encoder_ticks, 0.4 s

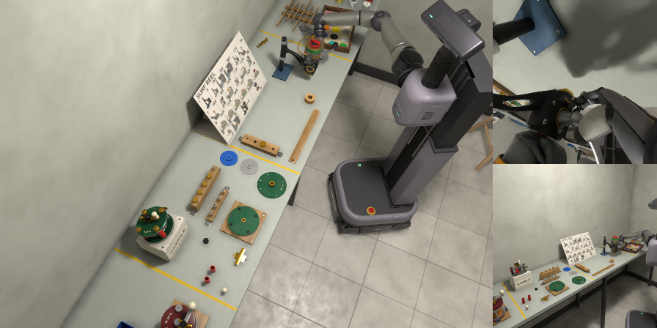R joints 98 88 60 66 -22 -95 81, 393 -391 114, 28 95 15, -20 21 -96, 32, tips 13 17 104, 20 62 105, 5 61 105, -8 34 54. Torso joints 697. Base. Camera 829 961 1515, -4 -50 -87, -100 8 0
3166,3045,2726,2800,1802,971,2966,32,13,17,104,20,62,105,5,61,105,-8,34,54,697,0,0,2048

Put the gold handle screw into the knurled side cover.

3163,3046,2722,2758,1802,938,2936,32,13,17,104,21,62,105,5,61,105,-8,34,55,697,0,0,2048
